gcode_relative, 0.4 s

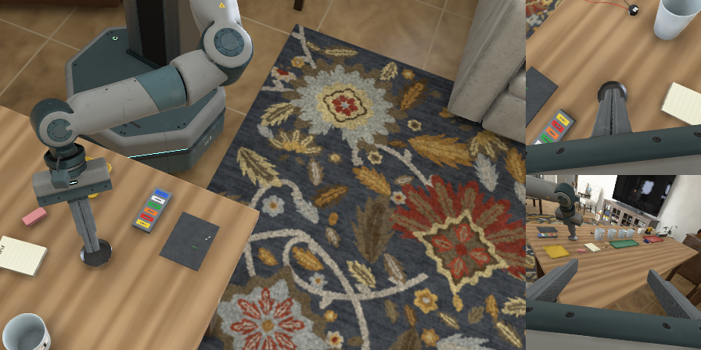R 645 -62 226, 56 78 -26, 83 -55 13, 128. L 745 505 38, 31 40 -87, 79 -62 0, 1. Camera 1008 937 1070, -48 -20 -85, -52 85 10

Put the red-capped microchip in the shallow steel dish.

T1 G91 G1 X0.0 Y0.2 Z0.0
T2 G91 G1 X-2.1 Y1.1 Z-14.7 A0.0 B0.1 C-0.6 S0.1
